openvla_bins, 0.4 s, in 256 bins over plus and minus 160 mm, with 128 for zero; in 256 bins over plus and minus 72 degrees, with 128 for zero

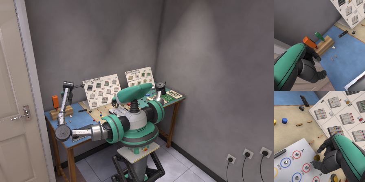R -221 158 1882, -9 88 46, -91 -26 33, 13, tips 15 27 124, 15 67 125, 7 43 74, -10 40 66, -21 39 59. L -528 87 1443, -8 89 45, 49 43 -76, 18, tips 15 -24 125, 15 -70 125, 7 -43 74, -10 -40 66, -21 -39 60. Base. Camera 1065, 8 -89 -45

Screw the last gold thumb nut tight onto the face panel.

129 126 130 135 75 101 35 128 128 128 128 128 128 128 128 128 128 128 128 128 128 128 128 128 128 128 128 128 47 128 128 128 128 128 128 128 128 128 128 128 128 128 128 128 128 128 128
